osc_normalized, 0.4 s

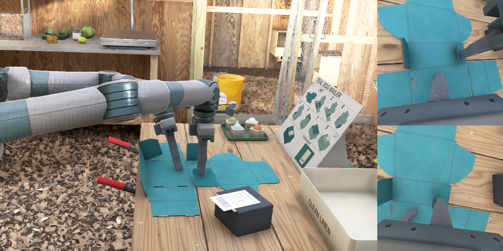R 754 -92 894, 0 -4 -100, -6 -100 4, 0. L 697 -3 867, 25 -36 -90, -6 -93 35, 0. Base. Camera 443 -1368 1510, 19 92 -33, 98 -19 5

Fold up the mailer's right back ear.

[0.003, 0.027, -0.074, 0.000, 0.000, 0.000, 1.00, 0.000, 0.000, 0.000, 0.000, 0.000, 0.000, 1.00, 0.001, 0.000, -0.001]
